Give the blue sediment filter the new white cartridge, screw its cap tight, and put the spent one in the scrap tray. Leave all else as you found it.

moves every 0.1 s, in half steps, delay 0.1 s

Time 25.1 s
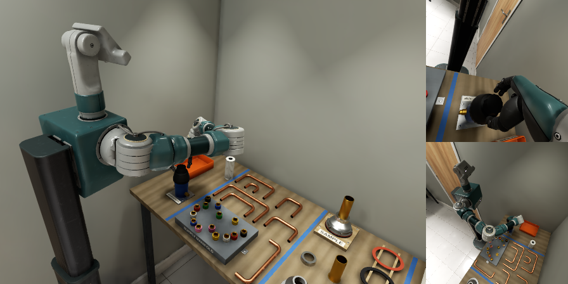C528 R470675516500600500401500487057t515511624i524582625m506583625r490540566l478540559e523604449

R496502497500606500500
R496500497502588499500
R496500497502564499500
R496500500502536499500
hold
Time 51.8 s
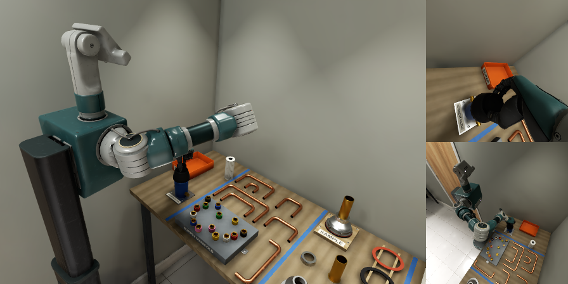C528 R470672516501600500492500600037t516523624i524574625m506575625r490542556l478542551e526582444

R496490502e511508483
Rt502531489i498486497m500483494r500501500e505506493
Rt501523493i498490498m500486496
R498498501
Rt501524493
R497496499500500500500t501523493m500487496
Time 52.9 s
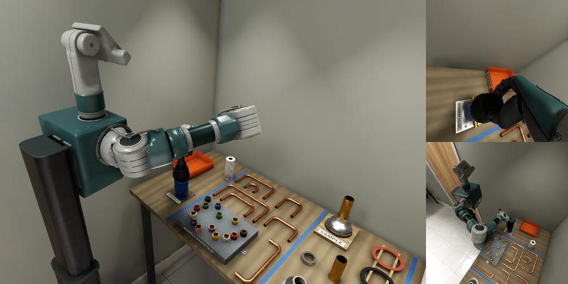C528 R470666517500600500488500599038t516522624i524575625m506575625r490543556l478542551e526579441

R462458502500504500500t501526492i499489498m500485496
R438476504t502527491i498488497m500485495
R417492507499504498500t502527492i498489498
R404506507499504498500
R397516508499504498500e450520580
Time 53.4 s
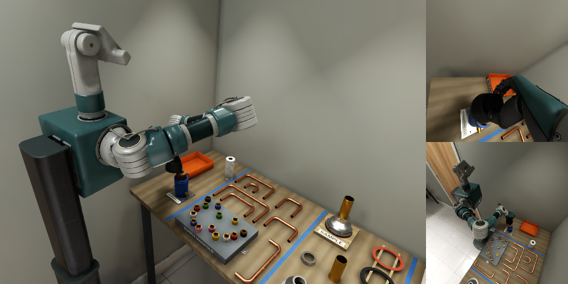C528 R456659518500600500491500600038t515522624i524575625m506575625r490543556l478542551e520577452

R407528505500504500500e447530575
R423542506500504500500e451540565
R447562504500504500500
R469582501500504500500
R484596500502504499500
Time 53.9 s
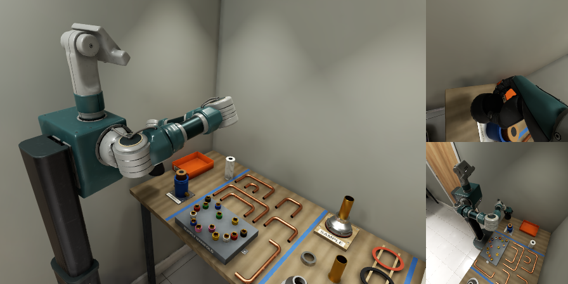C528 R437670520500600500494500600038t515522624i524575625m506575625r490543556l478542551e509589467

R492600498e497610499
R496592497500502500500
R500580496e499590485
R497558499e499570485
R497542499502502499500e499552487
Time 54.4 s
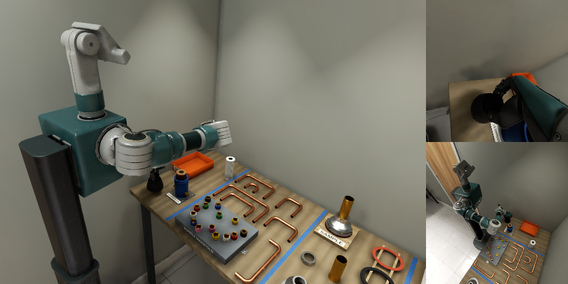C528 R436694519500600499497501600038t515522624i524575625m506575625r490543556l478542551e508613466

R498522501e497524495
R497512499e498514496
R497506499e499506498
hold
hold
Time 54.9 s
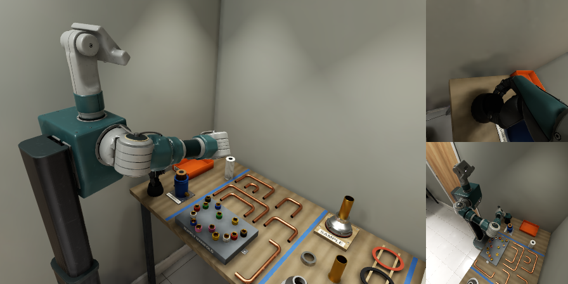C528 R436698519500600501498499600038t516522624i524574625m506575625r490543556l478542551e508616465

hold
R499502498t501521495i499492499m500489498
R499498498t500507499i500497500m500496500
Rt500499500i500501500m500501500
R497498499t500499500i500501500
R497492499t500499500i500502500m500502500
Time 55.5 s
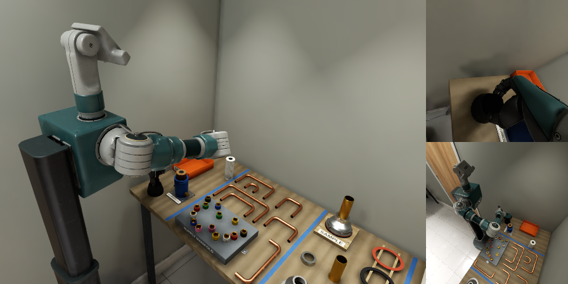C528 R436697520500600500498500600042t515519624i524575625m506576625r490543556l478542551e508616465

R497484499t500499500i500503500m500502500
R499468498499500498500t500494500i500506500m500506500r500499501l500499501
R499452498500500496500t500487500i500511500m500511500r500497503
R504434498500500491500t500487500i500511500m500511500r500498506l501498505
R506422499499502489500i500506500m500506500r500499504l501499504
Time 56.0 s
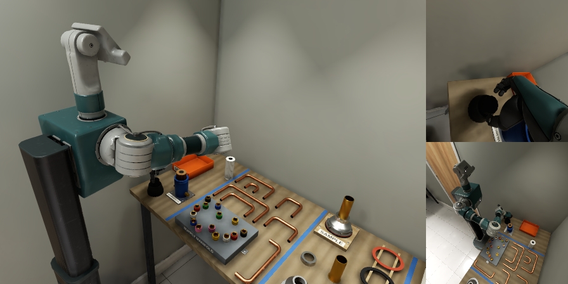C528 R437688519503600500498500600063t515509625i524586625m506586625r490540559l478540553e509609466

R515416499499502487500r500500503l501498504
R524424498500502484500r500500502l500499504
R541442496499502482500r500500502l500500504
R556462494499502482500r500500502
R570480494499500482500r500500502
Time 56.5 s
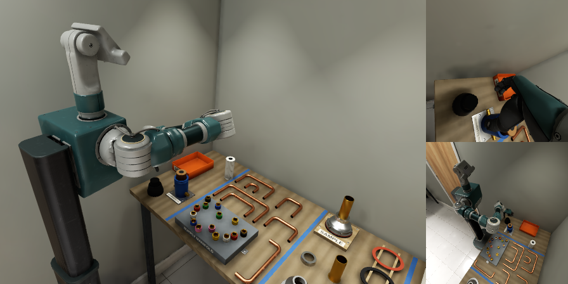C528 R446671519516599500500500600069t515505624i524588625m506588625r490540563l478539559e512594465

R579492493500500484500r500500502
R578502492499502485500r500500502
R573508492499502487500
R558520493500502488500
R542530497501500490500
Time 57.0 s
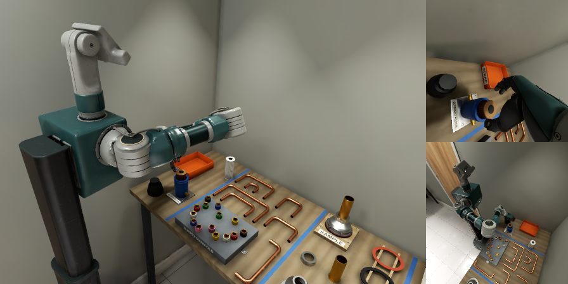C528 R466672517529596500501500600069t515505624i524588625m506588625r490540566l478539559e519590456

R521540497
R508546498
R499542498
R497534499
R497522499
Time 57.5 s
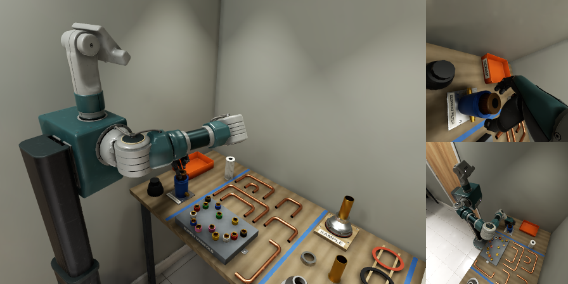C528 R470682517531595500501500600069t515505624i524588625m506588625r490540566l478539559e519596456

R497514499499502498500
R497506499
hold
hold
Rt500503500i500497500m500497500
Rt500505500i500495500m500495500
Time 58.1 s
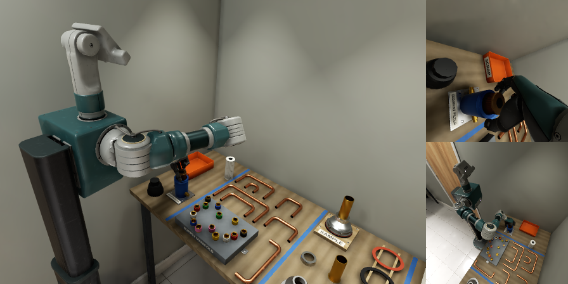C528 R470684517532595499502500600068t515505624i524587625m506588625r490540566l478539559e519598457

Ri500495500m500495500
Rt500505500i500495500m500495500
Rt500504500i500495500m500495500
Rt500504500i500495500m500495500
Rt500504500i500495500m500495500
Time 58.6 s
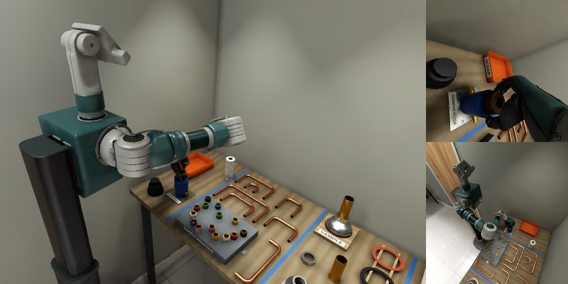C528 R470684517532595499502500600053t516512624i524579625m506580625r490540566l478539559e519598457

Rt499504500i500495500m500495500
Rt499504500i499500500m500498500
Rt500504500i500501500m500501500
Rt500504500m500501500
Rt501506499i500495499m500495499
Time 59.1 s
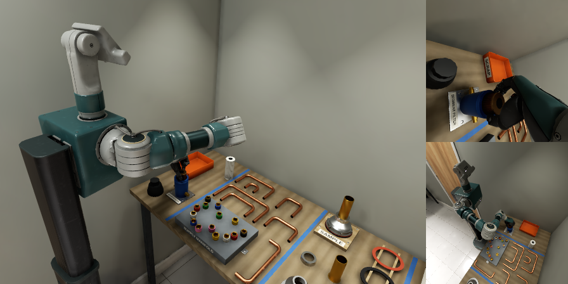C528 R470684517532595499502500600047t515517625i524579625m506579626r490540566l478539559e519598457

Rt501519496i499487498m500487497r500500498l501500498
Rt503531491i498481496m499481494r500500497
Rt503534489i498480496m499481493l501500497
R497496499t503536489i498480496m499480494r500500497
R497494499r500500497l500500498
R496486500l500500498
R497474499r500500497l500500498
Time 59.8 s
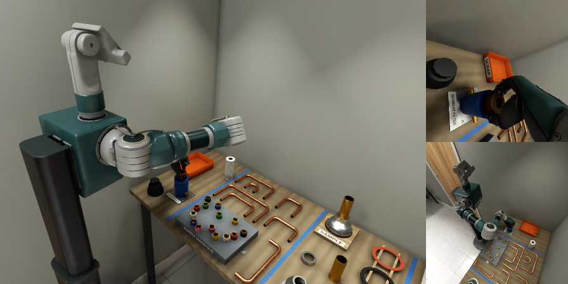C528 R470684517531595499502501600042t515519624i525576625m505575625r490540561l479540555e519597457

R497456499
R496442500t502536488r500501497l500501498
R494426501
R494410501
R494404501r500501498l500501498
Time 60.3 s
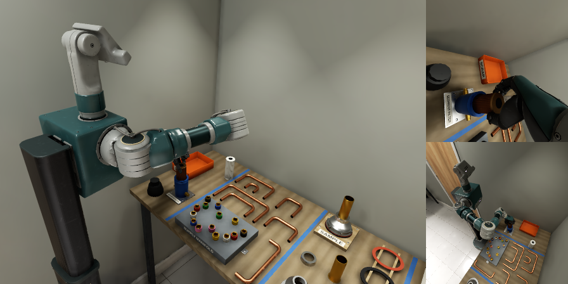C528 R470669517532595499501500600042t516518624i525576625m505575626r490541558l479541553e520587455

R495406503
R490420510500498500500
R484438525500496500500m501482493r499502499
R477476545500494500500
R470498562500492500500
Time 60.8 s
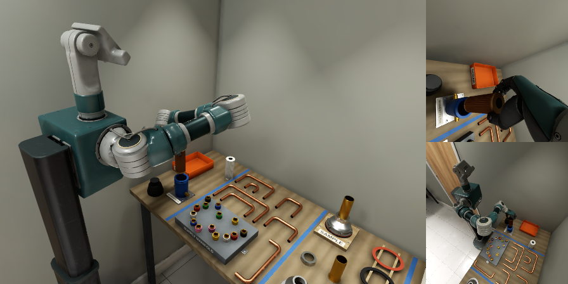C528 R467652522532595501499500600042t515519624i525576625m506575625r490543556l478541551e518576454

R464518572500490500500
R463530573500490500500e462518551
R466546562500492500500
R472558549502492499500
R479572537
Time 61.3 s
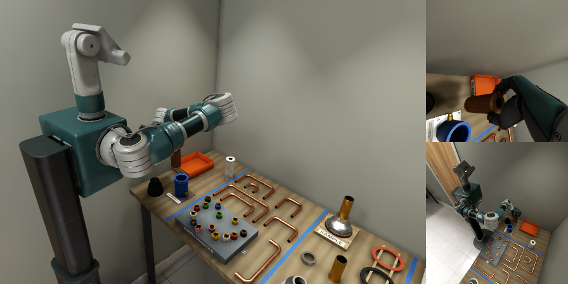C528 R459661539532595502491501600042t515519624i525576625m506575625r490543556l478541551e509583467

R485580527503496501500
R486576521501496502500
R489564517
R491544512502498499500
R492528507
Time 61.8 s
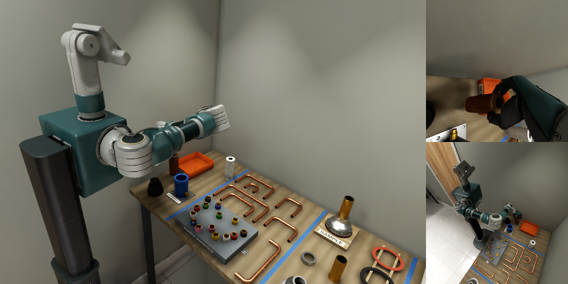C528 R456679544531595503488500599042t515519624i525576625m506575625r490543556l478541551e504595472

R495512503
hold
hold
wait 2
R499508498
R499518498
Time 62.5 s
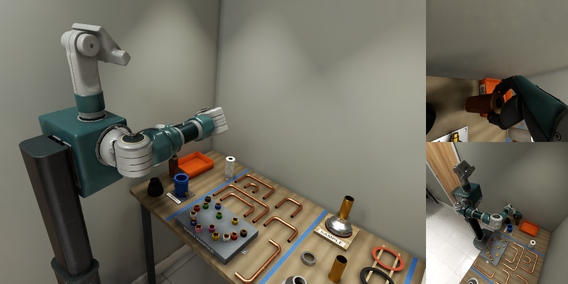C528 R456681545531595504488500599042t515519624i525576625m506575625r490543556l478541551e503597473

R497526499
R496528500
R497526499
R499518498
hold
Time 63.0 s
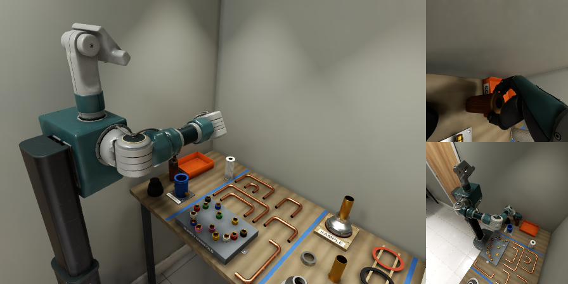C528 R456687545531595504488500599042t514519624i525576625m506575625r490543556l478541551e502601473

R496504497
Ri496480495
hold
Rt503528493i497485497m500486496
R498502496t501510499i500495500m500495499
R498498496498498501500t501500500i501501500m500501500
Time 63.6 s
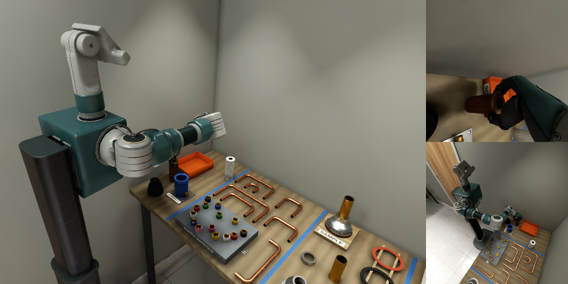C528 R456687545531595504488499599043t513518624i524576625m506576625r490543556l478541551e502601473

Rt500499500i501501500m500501500
R499498498500500500500t500499500i500502500m500502500
Rt500498500i500502500m500502500
Rt500494500i500506500m500505500r500499501l500499501
R496492497t501489500i499510500m501510500r500499502l500499504
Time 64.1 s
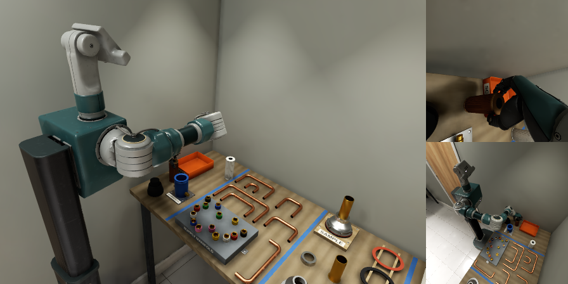C528 R456687545531595504488500599051t514514625i525580625m506579626r490543556l478541551e502601473

R497484499t501489500i499511500m501511500r500498506l500499503
R497468499i499506500m500507500r500499504l501499506
R497456499t501497500r501497504l501499504
R500446500r500498503l501499504
R505442502499502498500r500499503
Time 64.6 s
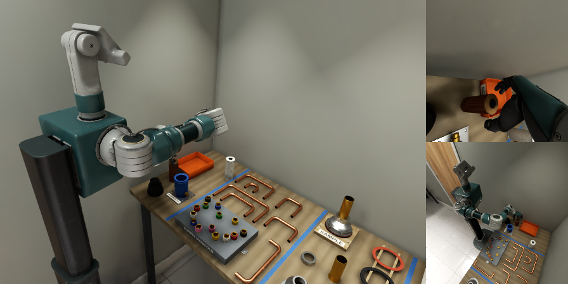C528 R456679545531595504488499599071t515504625i524589626m506589626r490539562l478539558e504595472

R520448503500506500500t500501500
R537460505500508500500l500500501
R562476509500512500500r500501502
R583486514500516500500
R593494515500518500500
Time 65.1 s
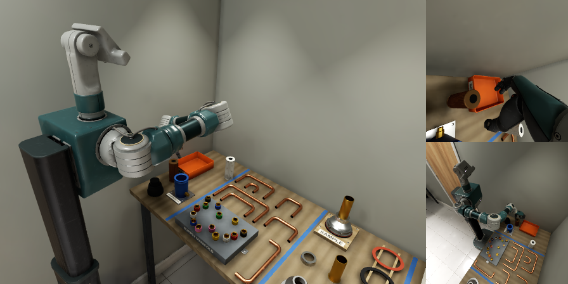C528 R469670547531595501496500600070t515504625i524589626m506589626r490540565l478539560e509589468

R595498516500518500500
R597500515500518500500
R598498517500518500500
R596498518502518499500
R595498516502518499500
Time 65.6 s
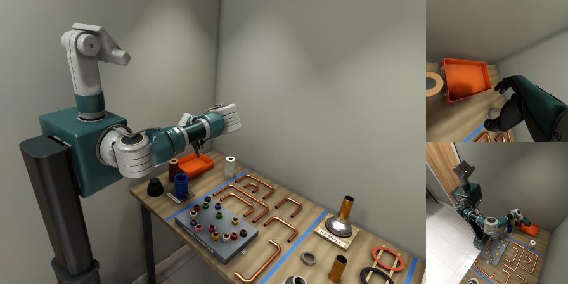C528 R495670551531595496512500599070t515504625i524589626m506589626r490540566l478539560e515589462

R593502515502518499500
R593504515500518500500
R588510515500516500500
R584514516501514497500
R573518512501510497500
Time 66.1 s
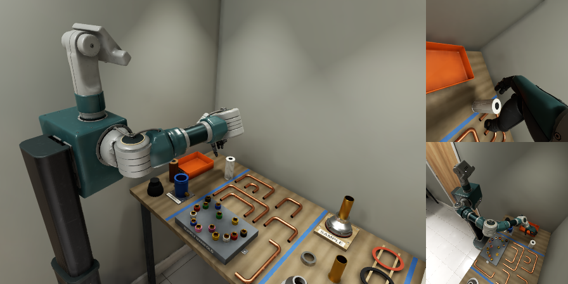C528 R519672555530595491527500596070t515504625i524589626m506589626r490540566l478539560e516593460

R560516510502508499500
R542512506502506499500
R525506504502504499500
R511500503
hold
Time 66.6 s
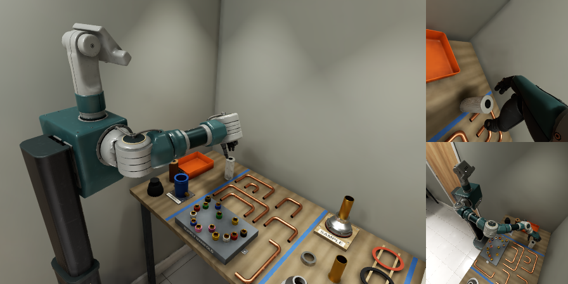C528 R530675556530595490532500595070t515504625i524589626m506589626r490540566l478539560e515596461

hold
R496500497
R496500497
hold
hold
R496500497
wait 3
R499500498
R500500500
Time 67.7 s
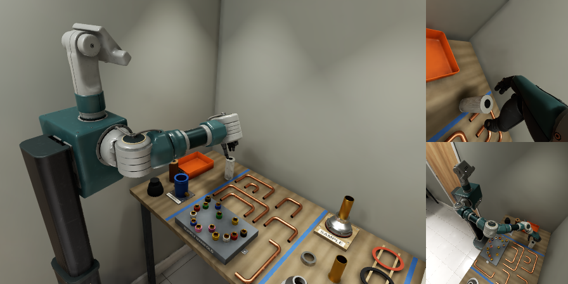C528 R530676556530595490532500595070t515504625i524589626m506589626r490540566l478539560e515596461

R503506501
R503512501
R504522500
R502528499
R499536498
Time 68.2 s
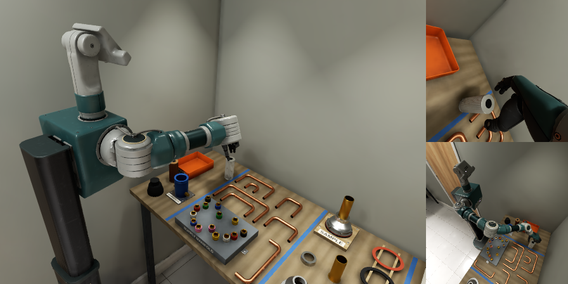C528 R532680556530595490532500595070t515504625i524589626m506589626r490540566l478539560e515599462

R497536499
R497528499
R496518500
hold
hold
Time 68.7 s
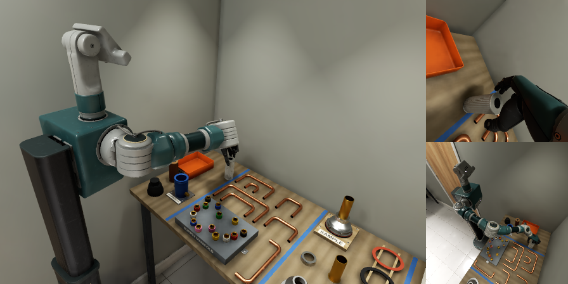C528 R532687557530595490532500595070t515504625i524589626m506589626r490540566l478539560e513604463

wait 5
Rt500504500i500496500m500495500
hold
Rt500504500i500496500
Rt500504500i500495500m501495500
Ri500495500m501495500
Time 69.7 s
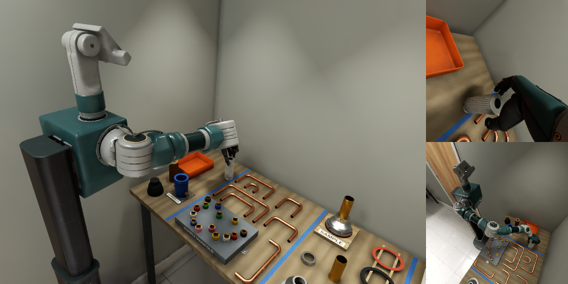C528 R532687557530595490532500595062t515508625i524585626m506585626r490540566l478539560e513603463

Rt500503500i500495500m500495500
Rt500504500i500495500m500494500
Ri500495500m500494500
Rt500504500i500495500m500494500
Rt500504500i500495500m500494500
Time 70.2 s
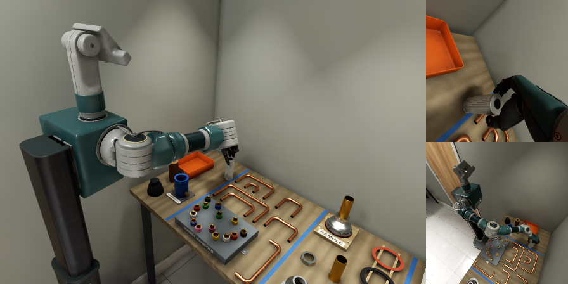C528 R532687557530595490532500595049t515513625i524577626m506576626r490540566l478539560e513603463

Rt500499500i500494500m500499500
Rt500499500i500494500
Rt500508499i499497499m500495498
Rt501524496i499492498m500489496r500500498l501500498
Rt503537490i498486496m499483494r500500497
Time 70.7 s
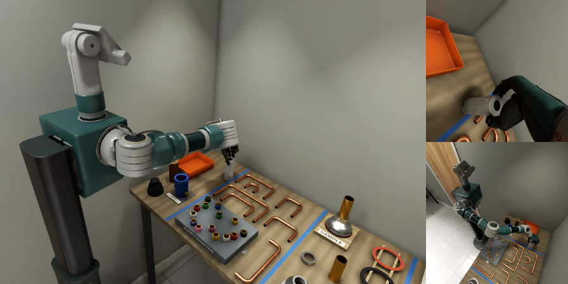C528 R532687557530595490532500595045t515513625i524573625m506573625r490540566l478539560e513603463

Rt503539489i498483496m499482494l501501497
R497494499t503539488i498481495m499480493r500500497
R497488499t503538489r500500497l501500497
R496474497l500500498
R493460495r500500497l500500498
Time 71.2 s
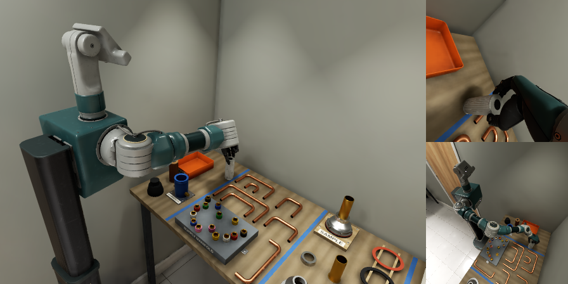C528 R532685557530595490532500595042t515516624i524572625m506572625r490540561l479540556e514602462

R488444491500498500500l500500498
R479430486500496500500
R472418481500492500500t504538488r500501498l500501498
R461416476498490501500
R450426468497490499500
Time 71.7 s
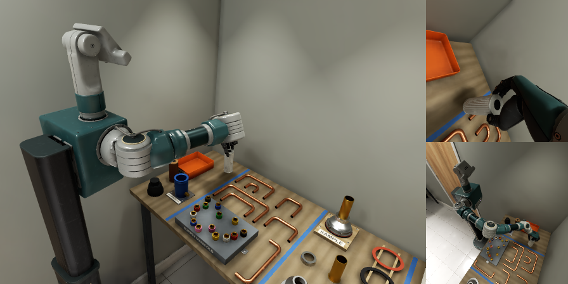C528 R528669554530595492528499596042t515516624i524572625m506572625r490540558l479540553e519590456

R438442461497490499500r500501499l500501499
R427460454498490501500
R417474445498488501500
R411484442498488501500r499501499
R407490439498488501500
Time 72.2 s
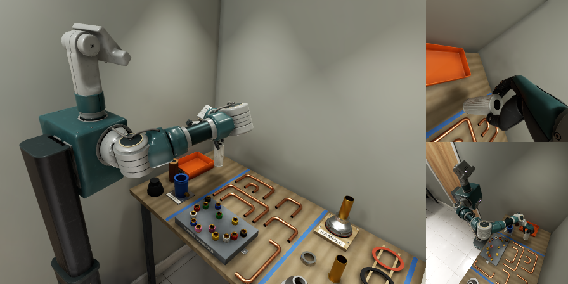C528 R511657543531595495518500598042t515516624i524572625m506572625r490541557l478542552e523581448

R406492440498490501500e503482489
R406490442498490501500e498480496
R409492443497490499500
R415496444497490499500
R419500448500490500500
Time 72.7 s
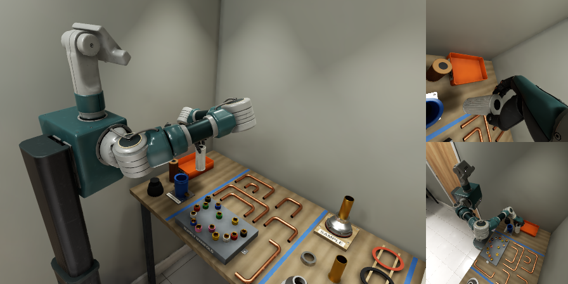C528 R488654528531595497509500600042t515516624i524572625m506572625r490542556l478542551e523577447

R427506454500490500500
R437510459
R449512469497496499500
R462512477498496501500
R476510486
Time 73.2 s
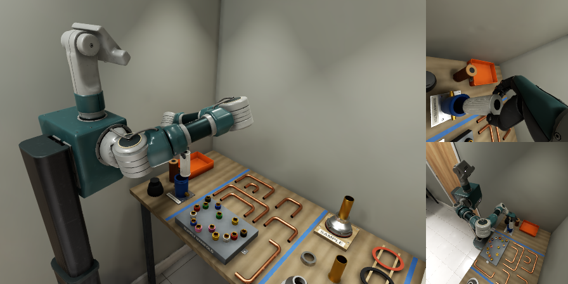C528 R472656518532595499502500600042t515516624i524572625m506572625r490542556l478542551e521578451

R488506491
hold
hold
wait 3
R496500502
hold
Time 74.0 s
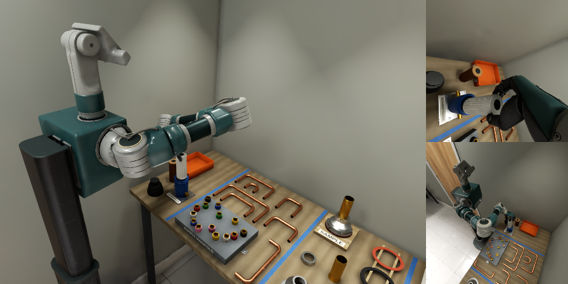C528 R470657517531595499502500600042t515516624i524572625m506572625r490542556l478542551e520579452

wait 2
R496500500
R496502502
R496508505
R496512505
R496516505
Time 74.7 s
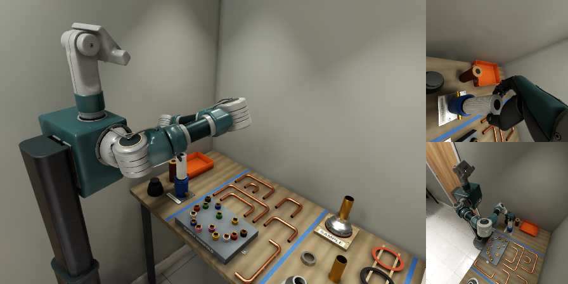C528 R469659518531595499502500600042t515516624i524572625m506572625r490542556l478542551e520580453

R496518502
R497522499
R498526496
R499526498499498498500
R499524498
